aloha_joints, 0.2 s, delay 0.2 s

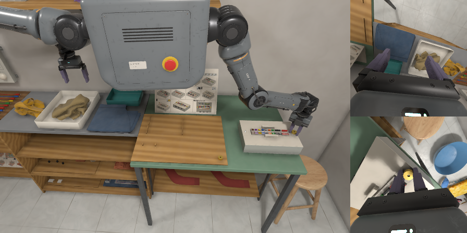R joints 5 22 73 54 -5 -77 153, 174 -728 80, -1 0 -100, -66 -75 0, 26. L joints -12 102 -5 128 -69 -1 128, 310 436 378, 0 0 -100, 0 100 0, 94. Torso joints 742. Base. Camera -668 -65 926, 77 0 -64, -2 -100 -3
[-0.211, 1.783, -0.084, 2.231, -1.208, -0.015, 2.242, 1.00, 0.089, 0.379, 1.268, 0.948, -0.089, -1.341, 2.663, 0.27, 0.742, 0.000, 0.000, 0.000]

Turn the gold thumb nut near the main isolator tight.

[-0.211, 1.783, -0.084, 2.231, -1.208, -0.015, 2.243, 1.00, 0.092, 0.380, 1.280, 0.946, -0.098, -1.341, 2.653, 0.43, 0.742, 0.000, 0.000, 0.000]
